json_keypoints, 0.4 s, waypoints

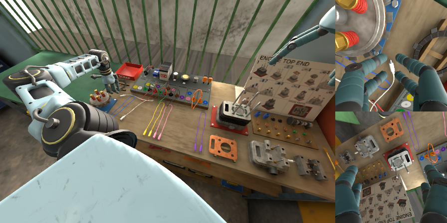R 548 -25 1228, 0 0 -100, 0 100 0, 112, tips 19 -66 131, 19 66 131, -19 66 131, -19 -66 131. L 279 675 881, -1 1 -100, 66 75 0, 13, tips 19 15 131, 19 -15 131, -19 -15 131, -19 15 131. Base. Head 43 54. Camera 107 53 1400, 43 40 -81, 68 -74 0
{"right": {"points": [547.8, -24.6, 1347.9, 547.6, -90.7, 1228.0, 547.6, 41.0, 1227.8], "thumb": [18.6, -65.9, 131.2], "index": [18.6, 65.7, 131.2], "middle": [-18.6, 65.7, 131.2], "ring": [-18.6, -65.7, 131.2]}, "left": {"points": [280.3, 674.0, 1000.6, 289.7, 687.5, 880.6, 267.7, 662.6, 880.7], "thumb": [18.6, 14.9, 131.3], "index": [18.6, -14.6, 131.2], "middle": [-18.6, -14.7, 131.2], "ring": [-18.6, 14.8, 131.2]}, "base": [0.0, 0.0, 0.000], "head": [0.744, 0.938]}

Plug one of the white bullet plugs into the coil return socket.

{"right": {"points": [547.5, -24.6, 1348.0, 547.5, -90.6, 1228.0, 547.5, 41.1, 1227.9]}, "left": {"points": [292.5, 666.6, 971.7, 302.1, 680.5, 851.7, 279.9, 655.3, 851.7], "thumb": [18.6, 15.1, 131.4], "index": [18.6, -14.4, 131.3], "middle": [-18.6, -14.6, 131.7], "ring": [-18.6, 15.1, 131.8]}, "base": [-0.1, 0.0, 0.000], "head": [0.739, 0.934]}
